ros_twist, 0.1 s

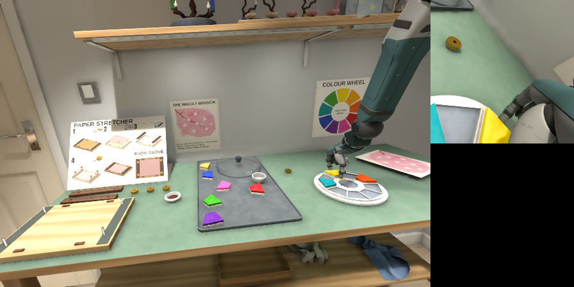R 528 -347 33, -4 -8 -100, 86 -51 0, 27, tips 14 17 124, 15 74 126, 6 45 67. Base. Camera 212 423 406, 79 -53 -31, -57 -82 -6

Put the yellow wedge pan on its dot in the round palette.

twist: {linear: {x: 0.000, y: 0.000, z: 0.000}, angular: {x: 0.00, y: 0.00, z: 0.00}}
gripper: {position: 0.036}
thumb: {thumb_x: -0.001, thumb_y: -0.031, thumb_z: -0.001}
index: {index_x: 0.000, index_y: 0.039, index_z: -0.008}
middle: {middle_x: 0.000, middle_y: 0.000, middle_z: 0.021}
cmd_vel: {linear: {x: 0.000, y: 0.000}, angular: {z: 0.00}}
